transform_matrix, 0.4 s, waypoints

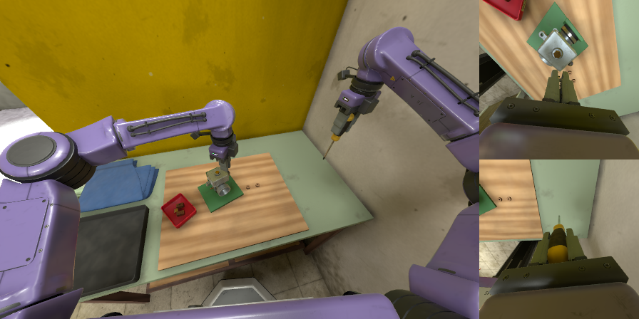R 528 -360 327, -1 0 -100, 31 -95 0, 30. L 504 21 197, 0 0 -100, 89 -46 0, 8. Base. Camera 129 -6 641, 67 -4 -74, -7 -100 0
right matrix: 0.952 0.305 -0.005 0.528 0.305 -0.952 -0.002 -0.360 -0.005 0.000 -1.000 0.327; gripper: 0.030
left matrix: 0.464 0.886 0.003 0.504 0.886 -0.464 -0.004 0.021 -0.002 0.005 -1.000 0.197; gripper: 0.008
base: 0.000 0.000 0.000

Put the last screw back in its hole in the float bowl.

right matrix: 0.952 0.305 -0.005 0.528 0.305 -0.952 -0.002 -0.360 -0.005 0.001 -1.000 0.328; gripper: 0.000
left matrix: -0.163 0.987 0.000 0.490 0.987 0.163 -0.003 0.073 -0.003 0.000 -1.000 0.197; gripper: 0.000
